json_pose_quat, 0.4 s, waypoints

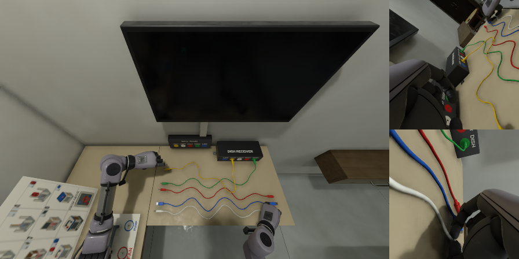R 264 -402 4, 0 -67 -74, 95 -22 20, 0, tips 15 38 108, 22 54 109, 5 44 66, -12 41 58, -27 39 53. L 477 189 143, 31 -27 -91, -8 95 -30, 10, tips 16 -29 108, 22 -64 109, 5 -43 74, -11 -40 66, -27 -38 59. Base. Head 0 55. Camera 232 0 809, 57 0 -82, 0 -100 0
{"right": {"position": [0.264, -0.402, 0.004], "rotation": [0.287, 0.753, 0.553, -0.214], "gripper": 0.000, "thumb": [0.015, 0.038, 0.108], "index": [0.022, 0.054, 0.109], "middle": [0.005, 0.044, 0.066], "ring": [-0.012, 0.041, 0.058], "little": [-0.027, 0.039, 0.053]}, "left": {"position": [0.477, 0.189, 0.143], "rotation": [0.150, -0.062, 0.976, -0.146], "gripper": 0.010, "thumb": [0.016, -0.029, 0.108], "index": [0.022, -0.064, 0.109], "middle": [0.005, -0.043, 0.074], "ring": [-0.011, -0.040, 0.066], "little": [-0.027, -0.038, 0.059]}, "base": [0.000, 0.000, 0.000], "head": [-0.002, 0.959]}

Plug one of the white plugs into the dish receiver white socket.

{"right": {"position": [0.277, -0.393, 0.042], "rotation": [0.289, 0.702, 0.623, -0.188], "thumb": [0.016, 0.042, 0.106], "index": [0.022, 0.049, 0.107], "middle": [0.005, 0.045, 0.063], "ring": [-0.012, 0.042, 0.057], "little": [-0.027, 0.040, 0.051]}, "left": {"middle": [0.005, -0.043, 0.075], "little": [-0.027, -0.038, 0.060]}}
